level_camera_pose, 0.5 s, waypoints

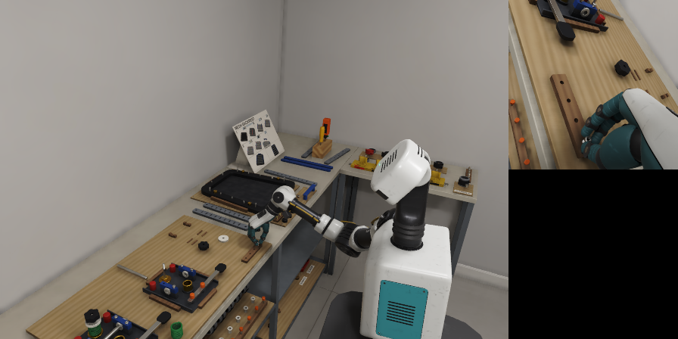R 36 931 1328, 0 100 0, -98 0 -21, 2, tips 15 38 124, 24 57 126, 6 54 125, -10 41 61, -21 40 56. Base. Camera 1773, 1 42 91, 100 -2 0
R509733582500600500402500479002t500500500i500500500m500500500r500500500l500500500 B500500500

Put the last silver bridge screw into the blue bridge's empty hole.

R509730582500600501402500479000t500506498i499496499m500498500r500500499l500500499
